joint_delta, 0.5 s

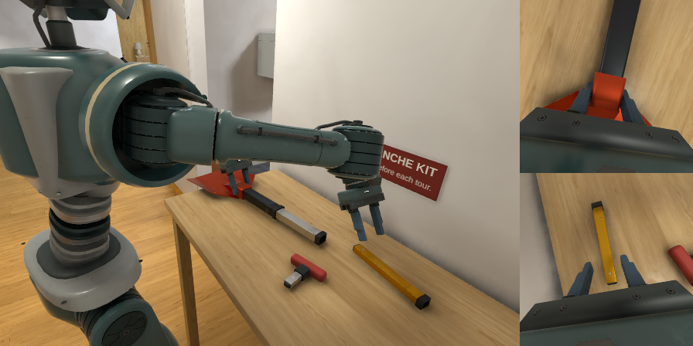R joints 80 45 -104 72 -112 96 -37, 489 -435 84, -22 -52 -82, -92 39 0, 50. L joints 55 20 -67 71 -107 75 125, 509 40 27, -5 -36 -93, -99 15 0, 47. Torso joints 484. Base. Camera -174 -610 542, 69 58 -43, 65 -76 2

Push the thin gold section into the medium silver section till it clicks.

R450503487453481436483500 L498503501505499496499490 B500500500
